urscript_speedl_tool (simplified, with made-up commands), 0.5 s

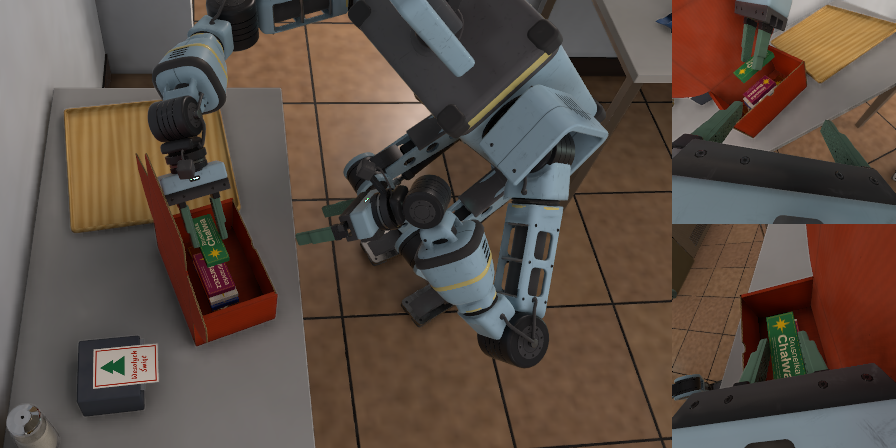R -102 1092 716, 30 70 -64, -91 0 -42, 40. L 85 1071 741, -82 57 11, 41 42 81, 110. Base. Camera 1221, 9 82 57, 99 -11 0

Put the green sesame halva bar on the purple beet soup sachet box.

right: speedl(in_tool([-0.019, 0.001, 0.050, 0.00, 0.00, 0.00]), a=5)
right: rq_move(171)
left: speedl(in_tool([0.000, 0.000, 0.000, 0.00, 0.00, 0.00]), a=5)
left: rq_move(0)
set_base([0.000, 0.000, 0.000])
